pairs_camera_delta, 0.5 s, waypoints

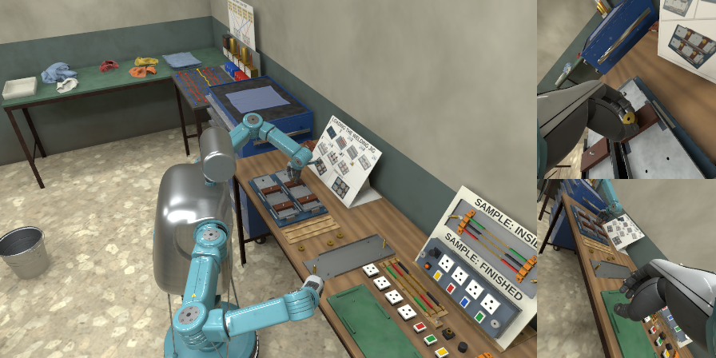R 137 367 1223, 15 65 74, 42 -72 55, 22, tips 15 29 124, 22 65 125, 4 65 125. L 127 1 1967, 3 80 59, 42 53 -74, 18, tips 15 -30 124, 24 -62 125, 6 -64 125. Base. Camera 1198, -4 -82 -57

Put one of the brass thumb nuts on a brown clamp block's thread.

R: grip=+1 thumb thumb_x=+0 thumb_y=+0 thumb_z=+0 index index_x=+0 index_y=-1 index_z=+0 middle middle_x=+0 middle_y=+0 middle_z=+0 | L: position x=-1 y=+1 z=+0 rotation rx=+1.7 ry=+44.7 rz=+31.4 grip=-15 thumb thumb_x=+3 thumb_y=-31 thumb_z=-13 index index_x=-3 index_y=+17 index_z=-6 middle middle_x=+0 middle_y=+17 middle_z=-7 | base forward=+0 left=+0 turn_left=+0.0
